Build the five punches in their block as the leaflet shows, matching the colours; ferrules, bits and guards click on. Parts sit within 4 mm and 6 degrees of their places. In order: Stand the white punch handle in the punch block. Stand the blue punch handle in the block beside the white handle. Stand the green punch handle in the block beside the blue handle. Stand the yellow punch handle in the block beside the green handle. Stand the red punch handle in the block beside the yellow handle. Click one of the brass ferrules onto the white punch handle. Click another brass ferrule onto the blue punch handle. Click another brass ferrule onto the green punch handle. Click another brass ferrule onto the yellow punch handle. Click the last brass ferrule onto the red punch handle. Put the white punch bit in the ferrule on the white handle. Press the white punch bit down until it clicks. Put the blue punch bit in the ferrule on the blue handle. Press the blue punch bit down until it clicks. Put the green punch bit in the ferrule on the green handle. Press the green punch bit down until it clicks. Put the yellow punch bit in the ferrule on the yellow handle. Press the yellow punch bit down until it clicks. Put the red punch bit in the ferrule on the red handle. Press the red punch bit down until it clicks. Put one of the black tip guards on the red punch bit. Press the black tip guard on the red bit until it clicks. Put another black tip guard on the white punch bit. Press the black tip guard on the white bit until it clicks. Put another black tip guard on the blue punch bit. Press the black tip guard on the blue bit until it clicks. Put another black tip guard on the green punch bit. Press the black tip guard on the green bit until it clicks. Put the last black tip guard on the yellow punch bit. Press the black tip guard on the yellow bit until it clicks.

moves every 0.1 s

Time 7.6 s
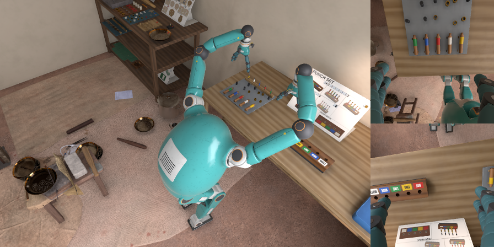C549 R648749504500600501449499586126t500425646i512574647m488574647e637721436 L596749598499600500551501414126t500575645i512426647m488426647e530726596

hold
R500498500 L500498500
R499493500e502497501 L499492500e499493499
R499486499e503493501 L499485499e498486498
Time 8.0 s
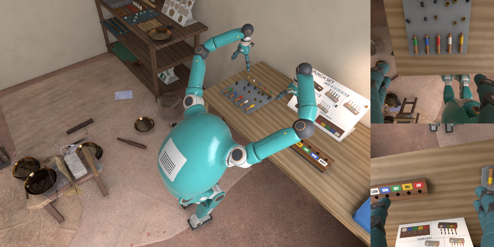C549 R648746504500600501449499586126t500425646i512574647m488574647e638720436 L595746598500600500551501414126t500575645i512426647m488426647e530725596

R499480499e502487502 L499480499e498480497
R499475500500500499500e500483503 L499476499500500499500e499478496
R499472500e498481503 L499473500e500477496
R499474500e497480502 L499474500501500500500e501478496
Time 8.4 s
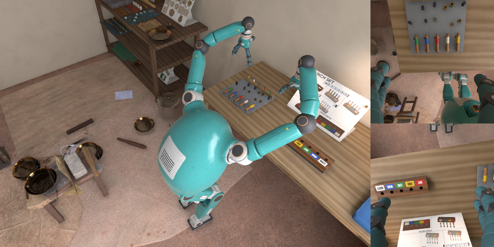C549 R648735503501600501449499586126t500425646i512574647m488574647e637713437 L595735598501600501551500414126t500575645i512426647m488426647e529715594

R499477500500500500500e497480500 L500477500501500500500e500478496
R500477499e497479500 L500476499e499477496
R500477499e496479499 L499477499e499478496
R499478500501500499500e495478499 L499478500e499478497
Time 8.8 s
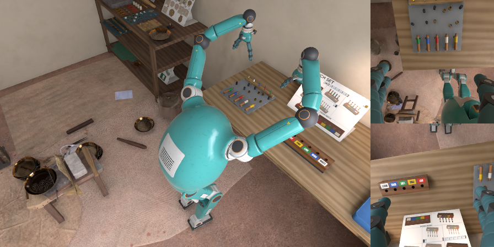C549 R647724503501600502449499586126t500425646i512574647m488574647e636704438 L595725597501600501551501414126t500575645i512426647m488426647e529704593

R499477500e494478499 L499477500500500499500e499478496
R499479500e494479500 L499479499e499480497
R499480499e494479500 L499480500e499480496
R500481500e493479500 L500481501e500480495
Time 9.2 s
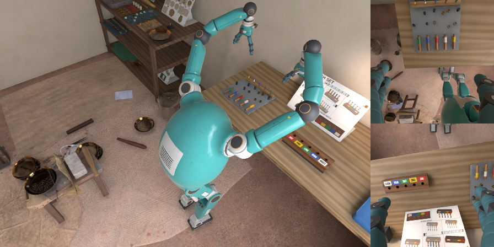C549 R647716503501600502449499586126t500425646i512574647m488574647e633694438 L594716597501600501551500414126t500575645i512426647m488426647e529695591

R500482500e492479501 L500482500e500480494
R501484500e491481501 L501484500e501482493
R502488501e492485503 L502488501500500501500e503485493
R503495502499500501500e492488504 L503494502e502486493
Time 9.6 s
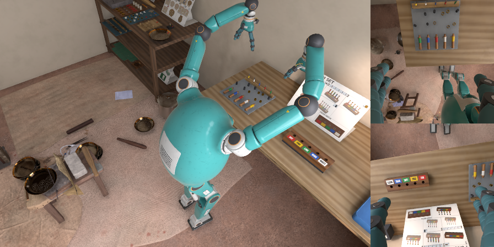C549 R647708503501600502449499586126t500425646i512574647m488574647e629686438 L595709597500600501551501414126t500575645i512426647m488426647e529687588

R504501502499500502500 L504501503499500501500e502492495
R503505502 L503505502
hold
L500495500
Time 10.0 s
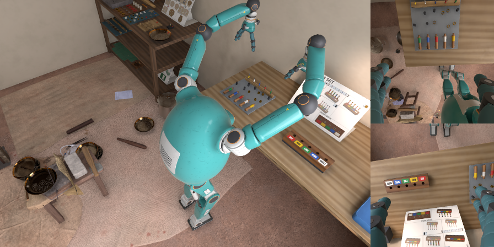C549 R649711504499600501449499586126t500425646i512574647m488574647e629685440 L596711598499600500551500414126t500575645i512426647m488426647e530686587

hold
hold
hold
hold
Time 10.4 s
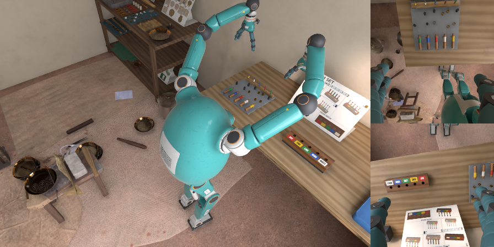C549 R648710504499600501449499586126t500425646i512574647m488574647e628685439 L596710598500600500551500414126t500575645i512426647m488426647e530686587

hold
hold
hold
hold
hold
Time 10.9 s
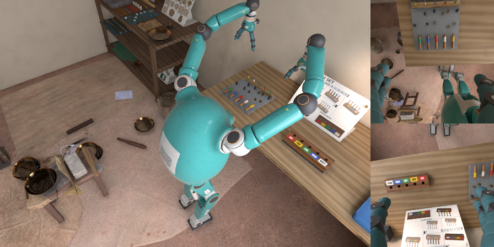C549 R648709504499600501449499586126t500425646i512574647m488574647e628685439 L596710598500600500551500414126t500575645i512426647m488426647e530686587

hold
R499504492e501498488 Lt500497500i500503500m500503500
R498511482e502496474 Lt500489500i500511500m500511500e499497498
R497518472e502496462 Lt500488500i500512500m500512500
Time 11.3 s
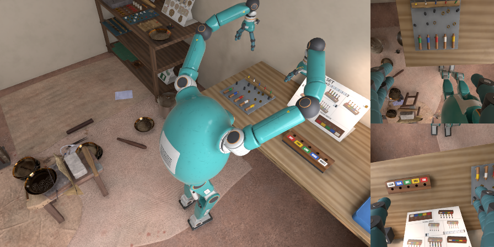C549 R648713499500600501449499586126t500425646i512574647m488574647e629684434 L596710598500600500551500414117t500568646i512434647m488434647e530685587

R495521465e503500456 Lt500490500i500511500m500511500
R495526461e505508453 Lt500493500i500511500m500511500e499495498
R496528460e504512453 Lt500494500i500511500m500511500
R495527460 Lt500495500i500511500m500511500
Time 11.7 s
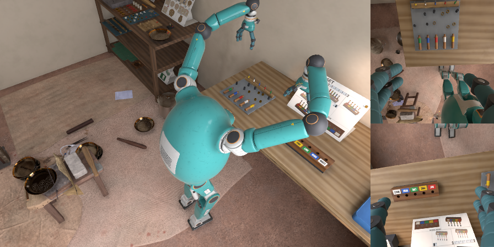C549 R645725482500600501449499586126t500425646i512574647m488574647e630687413 L596710598500600500551500414093t500558646i512448647m488448647e529683585

R495528459 Lt500494499i500511498m500511498
R495526460e497509476 Lt500493500i500511494m500511494e498495497
R495527460e492515459 Lt500492499i500512488m500512488
R494528458 Lt500491498i500513486m500513486
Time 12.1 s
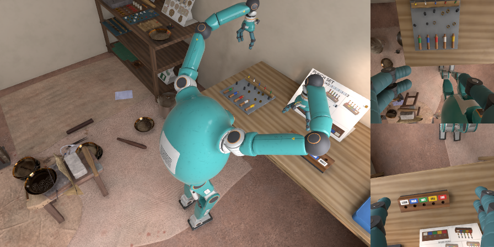C549 R643736466500600501449499586126t500425646i512574647m488574647e628693394 L596710598499600500551500414072t500551646i512461641m488461641e529683585

R495527458 Lt500491495i500511490m500511490
R495527459 Lt500491491i500510495m500510495
R495527460 Lt500490488i500509498m500509498
R495527460 Lt500488489i500505500m500505500
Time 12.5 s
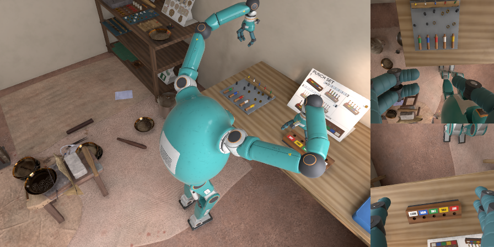C549 R641749446500600501449499586126t500425646i512574647m488574647e620702376 L596710598500600500551500414042t500535634i512476630m488476630e529683585

R495527460 Lt500491493i500505500m500505500
R495528459 Lt500493497i500504500m500504500
R495527460 Lt500495500
R495523466 L500499500t500495500
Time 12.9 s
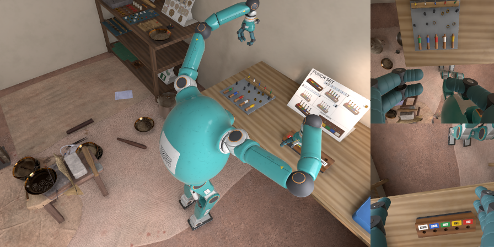C549 R639761428500600501449499586126t500425646i512574647m488574647e608710361 L596710598500600500551500414029t500526630i512480630m488480630e529683585

R496518473 Lt500496500
R498512482 Lt500491497i500505498m500505498
R499507490 Lt500499500i500501500m500501500
R499503496 Lt500494498i500505498m500505498
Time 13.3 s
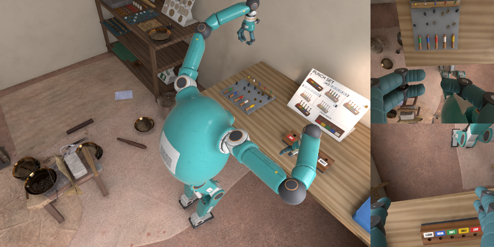C549 R638766421500600501449499586126t500425646i512574647m488574647e600714356 L596709598500600500551500414021t500521629i512483630m488483630e529683585

Lt500500501i500498501m500498501
Lt500500501
hold
hold
B500497499
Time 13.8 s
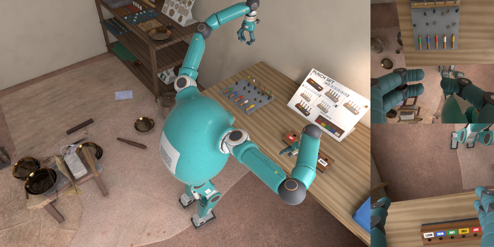C549 R638766421500600501449499586126t500425646i512574647m488574647e600714356 L596709598500600500551500414022t500520629i512481630m488481630e529683585

B501493496
B501488493
B501483491
B501479489
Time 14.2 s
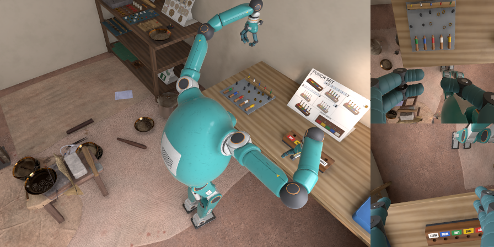C549 R639766415500600501451499587126t500425646i512574647m488574647e601714350 L601709593500600500549500413022t500520629i512481630m488481630e534683581

B502475486
B502472484
B502469483
B502466482
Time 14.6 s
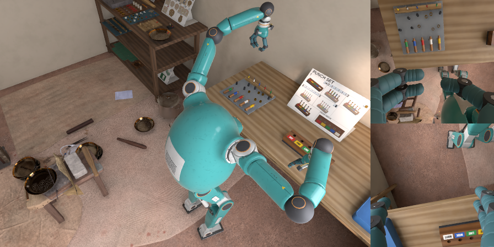C549 R643766402500600501454499589126t500425646i512574647m488574647e602714337 L612709581500600500546500411022t500520629i512481630m488481630e546683570

B502464480
B502464480
B502464480
B502464481
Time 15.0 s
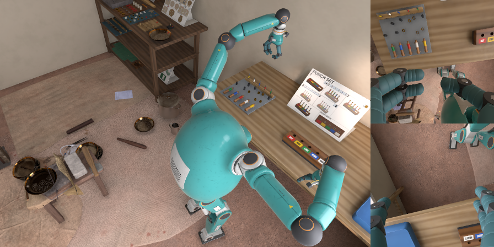C549 R647766382500600501460499591126t500425646i512574647m488574647e602714319 L627709562500600500540500408022t500520629i512481630m488481630e561682555

B502465481
B502467482
B502470483
B502473485
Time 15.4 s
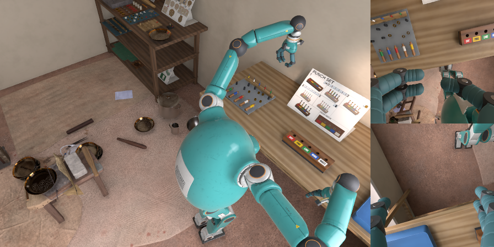C549 R651766360500600501466499594126t500425646i512574647m488574647e602714303 L642709541500600500534500406022t500520629i512481630m488481630e574682541

B502476487
B501479489
B501484491
B501489493
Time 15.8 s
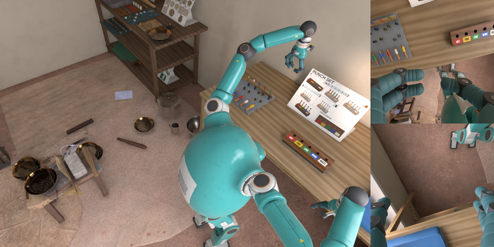C549 R652766348500600501469499595126t500425646i512574647m488574647e601714292 L650709529500600500531501405022t500520629i512481630m488481630e582683531

B501494496
hold
hold
hold
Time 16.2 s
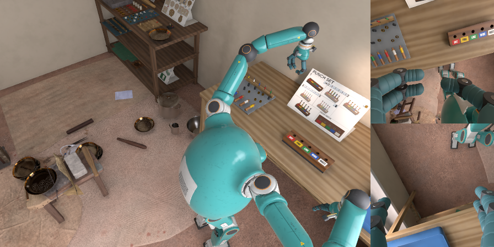C549 R652766346500600501470499595126t500425646i512574647m488574647e601714291 L651709528500600500530500405022t500520629i512481630m488481630e583682530

hold
hold
hold
hold
hold
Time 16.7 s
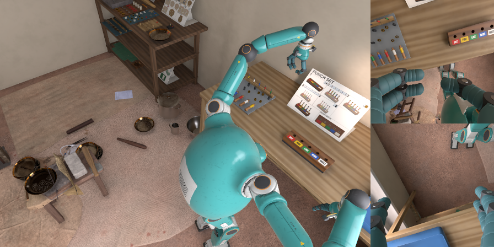C549 R652766346500600501470499595126t500425646i512574647m488574647e601714291 L651709528500600500530500405022t500520629i512481630m488481630e583683530

L500501500
L501504502
L502509505499500501500
L502514507498500502500e504510507
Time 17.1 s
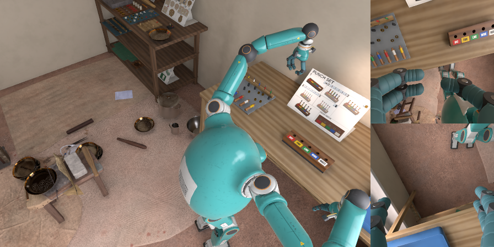C549 R652766346500600501470499595126t500425646i512574647m488574647e601714291 L651712529499600499530500405022t500520629i512481630m488481630e583683530

L502518509498500502500e504514510
L503523512498500502500e503517512
Re500504499 L503528515497499502500e503520513
L501531517497499502500e502523515
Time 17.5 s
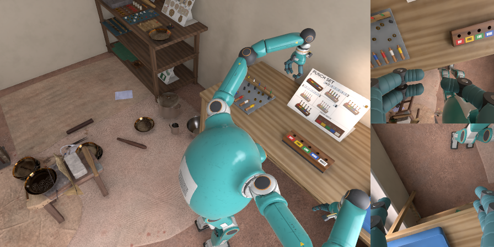C549 R652766346500600501470499595126t500425646i512574647m488574647e601715291 L653723535496600495531497405022t500520629i512481630m488481630e585691535

L499533519497499502500e501525516
L498540521497498503500e500527516
L496543524497498503500e497531518
L493539525497497502500e493529517
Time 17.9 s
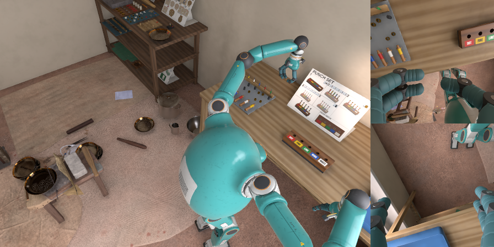C549 R652766346500600501470499595126t500425646i512574647m488574647e601714291 L651740544492599490534494406022t500520629i512481630m488481630e585703543

L489542526497496502500e492532518
L486541527498496502500e488531517
L483543529499495503500e487530515
L480540530499495503500e484528514
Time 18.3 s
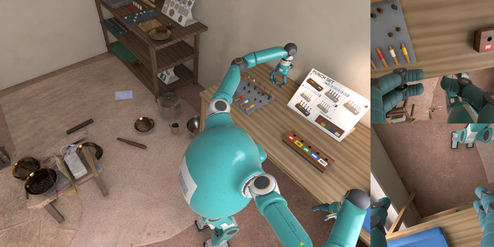C549 R652766346500600501470499595126t500425646i512574647m488574647e601714291 L645759557489598487541492409022t500520629i512481630m488481630e580717550

L477538529500495502500e482527514
L475537528501494502500e482526513
L473531529501494502500e479522510
L472529527502495503500e480519508
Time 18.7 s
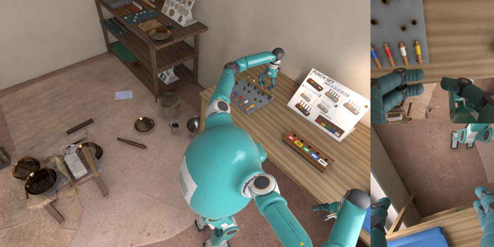C549 R652766346500600501470499595126t500425646i512574647m488574647e601714291 L633774570486598486549494413022t500520629i512481630m488481630e572728555

L473526525502495503500e480517507
L473522523502495502500e479514506
L474519521503495502500e481512505
L476514519503496502500e483509504
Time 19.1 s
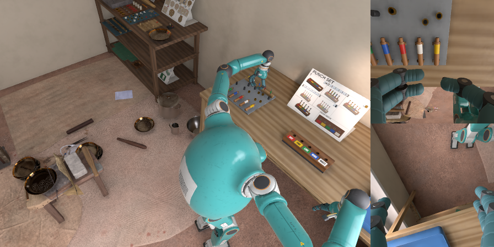C549 R652766346500600501470499595126t500425646i512574647m488574647e601714291 L623783579485598488554498416022t500520629i512481630m488481630e563734558

L479514516503497503500e486508503
L483510513503497502500e488505502
L486505510502498501500e490503501
L489504507501499501500e494503501
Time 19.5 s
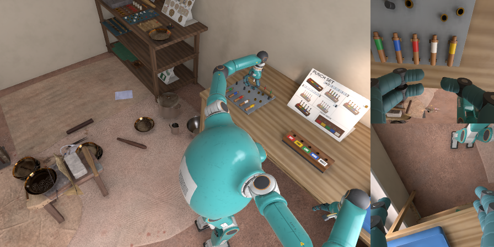C549 R652766346500600501470499595126t500425646i512574647m488574647e601714291 L614787585482598491558503419022t500520629i512481630m488481630e557737559

L494504503501499501500
hold
hold
L500500500
hold
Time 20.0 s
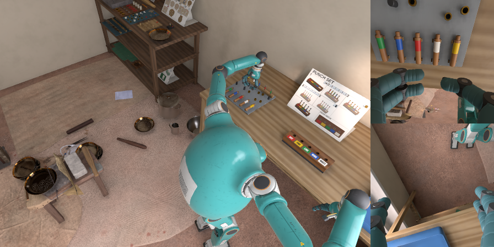C549 R652766346500600501470499595126t500425646i512574647m488574647e601714291 L613788586482598492559504419022t500520629i512481630m488481630e556737560

L500501500
L501509500
L502520500
L502532499
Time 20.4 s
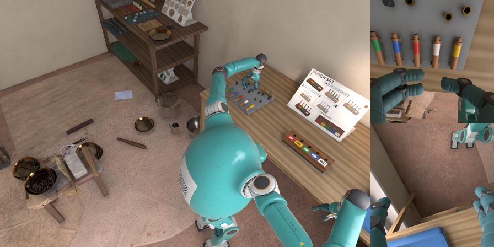C549 R652766346500600501470499595126t500425646i512574647m488574647e601714291 L614792586482598492559504419022t500520629i512481630m488481630e556739559

L502541499
L502541499
L501535499500500500500
L501524499
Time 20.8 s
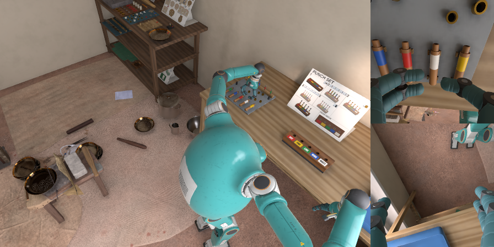C549 R652766346500600501470499595126t500425646i512574647m488574647e601714291 L615811585481598491559504419022t500520629i512481630m488481630e557746559

L501514500500500500500
L500506500
hold
L500500500
hold
L500501500
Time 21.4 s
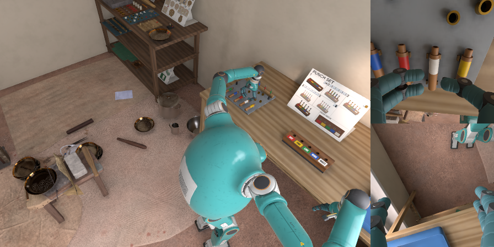C549 R652766346500600501470499595126t500425646i512574647m488574647e601714291 L615813585481598491559504419022t500520629i512481630m488481630e558748559

L500506500
L501512500500501501500
L501517501
L501520501
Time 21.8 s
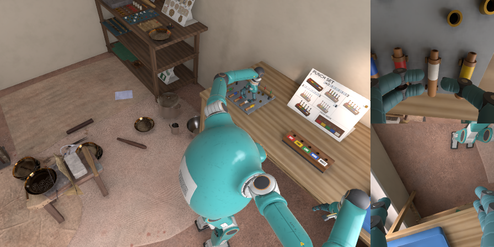C549 R652766346500600501470499595126t500425646i512574647m488574647e601714291 L615818585480598491558504419022t500520629i512481630m488481630e559750558

L500517500
L500510500
L500504500
L500502500
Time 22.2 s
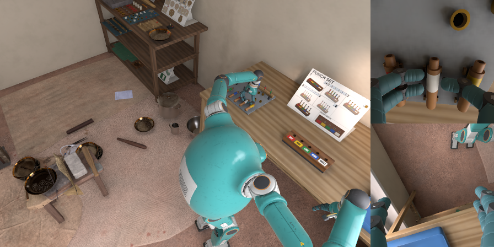C549 R652766346500600501470499595126t500425646i512574647m488574647e601714291 L615823585480598491558504419022t500520629i512481630m488481630e560753557

L500501500t500496500i500503500m500503500
Lt500494500i500504500m500505500
hold
Lt500497500i500504501m500505500
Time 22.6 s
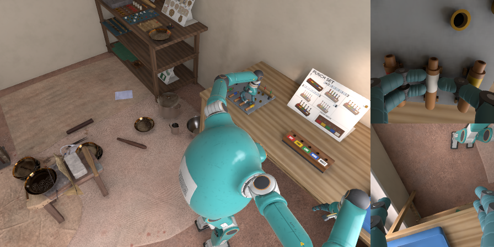C549 R652766346500600501470499595126t500425646i512574647m488574647e601714291 L615823585481598491558504419015t500516629i512484630m488484630e560753557

Lt500502500i500504501m500505500
Lt500500499i500501500m500501499
Lt500498498i500500499m500501498
L500497499t500495498i500501499m500502499
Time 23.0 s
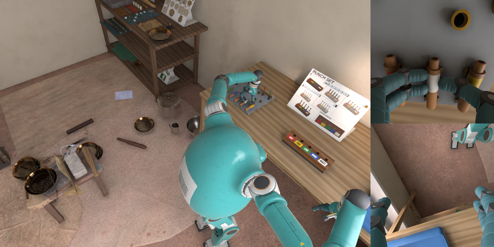C549 R652766346500600501470499595126t500425646i512574647m488574647e601714291 L615823585481598491558504419013t500516629i512486630m488487630e560753557

L500493500t500496499
L500487500i500502500m500503499
L500484500t500496498i500503499m500504498
L500488500i500504499m500505498
